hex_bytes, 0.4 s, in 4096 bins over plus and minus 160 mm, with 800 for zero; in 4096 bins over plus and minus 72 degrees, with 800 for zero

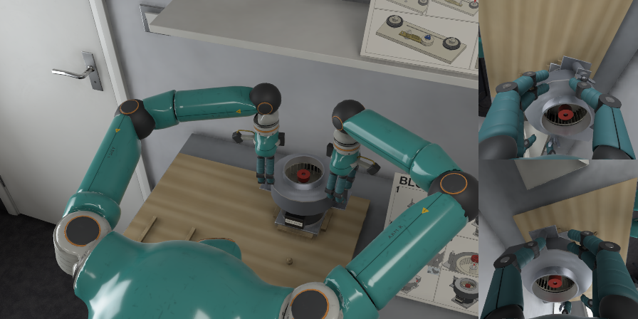R 185 1014 919, 1 100 0, -58 1 -82, 34, tips 0 -29 147, 12 22 147, -12 22 147. L 10 1015 993, 1 100 0, 19 0 98, 31, tips 0 26 146, 12 -22 147, -12 -22 146. Base. Camera 1207, -4 70 72, 100 6 0

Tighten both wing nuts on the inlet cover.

6F37827FF800800800CAD8008287FA8008008008008008008C08DA802800800800CB88007F17FD8008008008008008007FC804802
